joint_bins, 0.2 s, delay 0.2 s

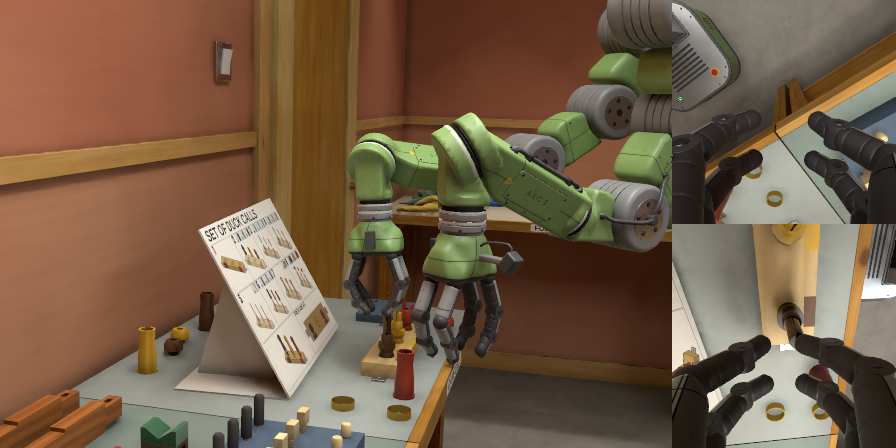R joints -34 24 23 51 144 122 -7, 494 111 938, -8 7 -99, -100 1 8, 18, tips 19 -17 147, 18 17 146, -18 17 147, -18 -17 147. L joints 45 -20 46 89 115 154 -55, 320 440 982, 0 0 -100, 57 82 0, 36, tips 18 26 146, 18 -26 147, -18 -26 147, -18 26 147. Torso joints 847. Base. Camera 205 1490 1301, 26 -95 -15, -96 -26 3

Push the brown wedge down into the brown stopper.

128 128 126 127 129 125 129 39 128 128 128 128 128 128 128 128 128 128 128 128 128 129 128 128 128 128 128 72 128 128 128 128 128 128 128 128 128 128 128 128 128 128 128 128
